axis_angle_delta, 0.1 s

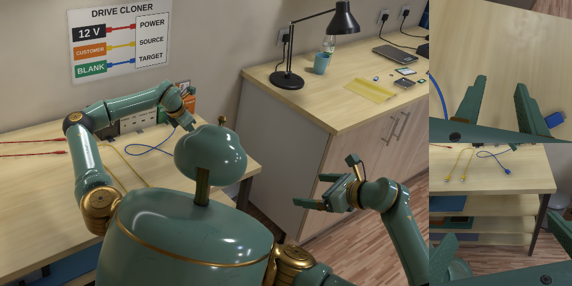R 359 -242 222, 41 76 -50, 91 -41 11, 110. L 682 198 74, 44 -30 -85, -59 -81 -2, 36. Base. Camera -563 -185 938, 80 19 -57, 30 -95 12

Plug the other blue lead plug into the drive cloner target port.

right position: 0.0 0.0 0.0
left position: -1.3 -1.2 -0.1; rotation: -0.03 0.05 -1.00 9.9
base: 0.0 0.0 0.0
